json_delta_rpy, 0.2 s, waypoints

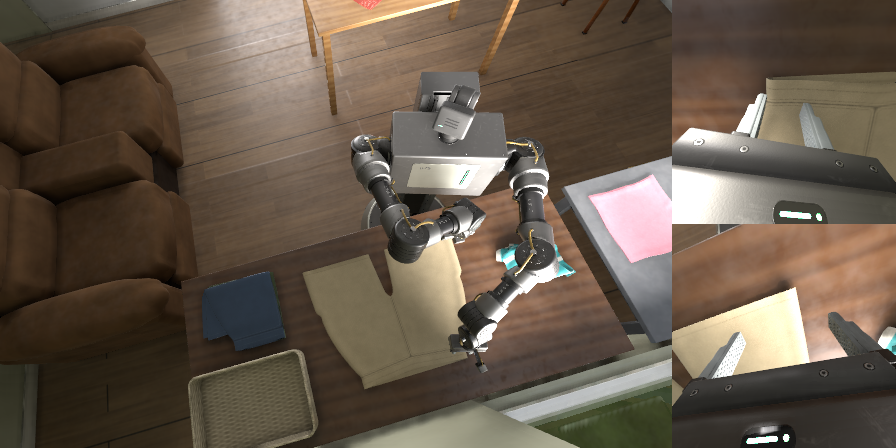R 269 76 97, -15 1 -99, -23 97 5, 110. L 687 101 77, 23 7 -97, 7 -100 -6, 45. Base. Camera 712 -255 1367, -35 -8 -93, -7 100 -7

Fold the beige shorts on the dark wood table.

{"right": {"position": {"x": 1.3, "y": -3.2, "z": -3.8}, "rotation": {"roll": -1.7, "pitch": -2.0, "yaw": 3.0}}, "left": {"position": {"x": -0.2, "y": -0.3, "z": 0.5}}}
